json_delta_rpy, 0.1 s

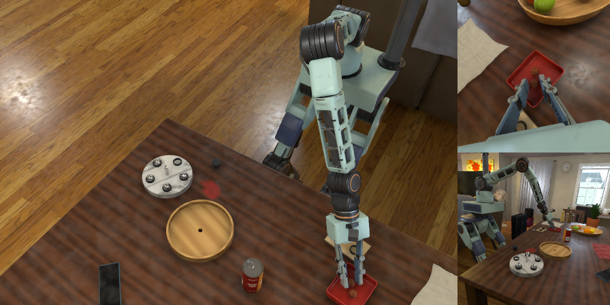R 576 350 34, 38 44 -81, 76 -65 0, 29. Camera 1171 373 1147, -52 -38 -76, -58 81 -1

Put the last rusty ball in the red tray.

{"arm": {"grip": 0.26}}
